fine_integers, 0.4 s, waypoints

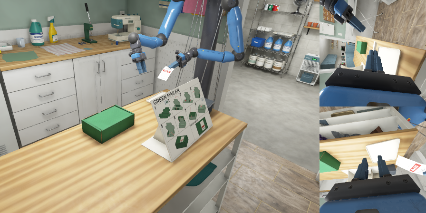R 586 -68 185, 0 44 -90, -100 -7 -3, 30. L 388 13 196, 88 -23 -41, -43 -4 -90, 0. Base. Camera 1604 962 711, -67 -56 -48, -67 74 8
58612,-6778,18508,-20387,18819,4368,2989,38787,1349,19624,-14824,16582,-12020,26,0,0,0

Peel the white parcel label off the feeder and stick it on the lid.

58681,-6621,18504,-20403,18836,4353,2989,38838,1531,19595,-14841,16583,-12042,0,-69,-3184,1
